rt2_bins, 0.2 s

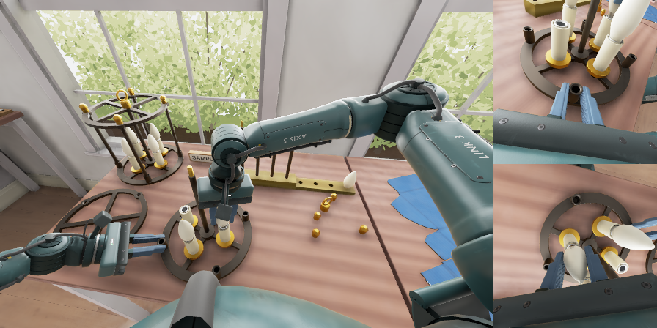R 366 -11 123, -3 15 -99, -6 99 15, 33. L 383 163 33, 16 -85 -50, -98 -18 0, 20. Base. Camera 112 -17 513, 74 -16 -66, -21 -98 0

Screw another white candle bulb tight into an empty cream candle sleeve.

0 128 128 128 127 127 60 194 128 128 128 128 128 128 219 128 128 128
